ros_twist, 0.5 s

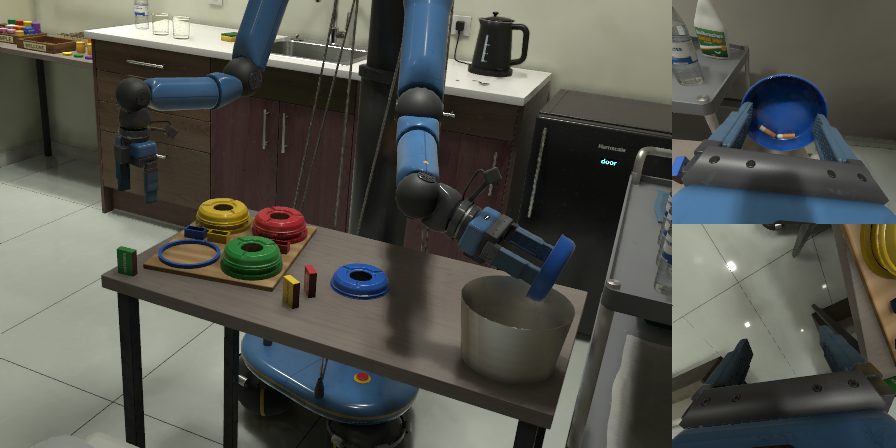R 539 -214 67, 0 0 -100, 0 100 0, 94. L 448 722 195, -21 94 -28, 98 21 0, 84. Base. Camera 1424 1099 653, -72 -58 -38, -65 76 7

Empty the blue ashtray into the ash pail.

right_twist: {linear: {x: 0.000, y: 0.000, z: 0.000}, angular: {x: 0.00, y: 0.00, z: 0.00}}
right_gripper: {position: 0.094}
left_twist: {linear: {x: 0.007, y: -0.035, z: 0.038}, angular: {x: 0.66, y: 0.11, z: -0.20}}
left_gripper: {position: 0.091}
cmd_vel: {linear: {x: 0.000, y: 0.000}, angular: {z: 0.000}}
